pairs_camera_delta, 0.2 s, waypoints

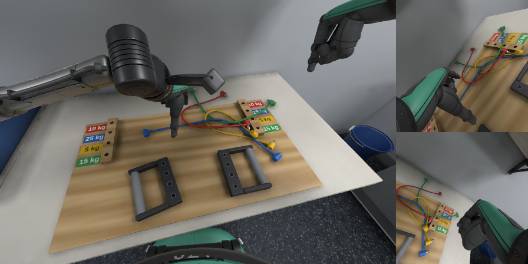R 248 -140 324, -1 61 79, -7 -79 61, 0, tips 21 44 80, 18 48 125, 6 43 74, -10 40 66, -22 38 60. L -47 -43 404, 0 62 79, -19 77 -61, 72, tips 15 12 123, 15 -106 124, 6 -44 74, -10 -40 66, -21 -39 60. Base. Camera 435, 1 -61 -79

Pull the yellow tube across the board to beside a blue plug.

R: position x=+0 y=+0 z=+0 thumb thumb_x=+0 thumb_y=+0 thumb_z=+0 index index_x=-1 index_y=+0 index_z=+0 middle middle_x=+0 middle_y=+0 middle_z=+0 ring ring_x=+0 ring_y=+0 ring_z=+0 little little_x=+0 little_y=+0 little_z=+0 | L: position x=+0 y=+0 z=+0 rotation rx=+0.0 ry=+0.0 rz=+0.4 grip=-1 thumb thumb_x=+0 thumb_y=+0 thumb_z=+0 index index_x=+0 index_y=+0 index_z=+0 middle middle_x=+0 middle_y=+0 middle_z=+0 ring ring_x=+0 ring_y=+0 ring_z=+0 little little_x=+1 little_y=+1 little_z=+0
